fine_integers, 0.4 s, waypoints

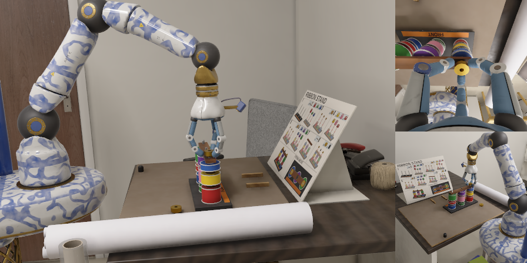R 481 -219 163, -1 -1 -100, -70 -72 1, 31, tips 0 -23 146, 20 12 145, -21 12 146. Base. Camera 68 -1286 449, 33 92 -20, 94 -35 -5
48145,-21858,16317,28998,-11745,-71,3112,0,-2340,14583,1975,1244,14527,-2058,1225,14585,0,0,0

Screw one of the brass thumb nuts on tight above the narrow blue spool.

48146,-21939,16358,31292,1971,-194,3486,0,-2619,14685,2175,1244,14627,-2204,1315,14689,5,5,-1
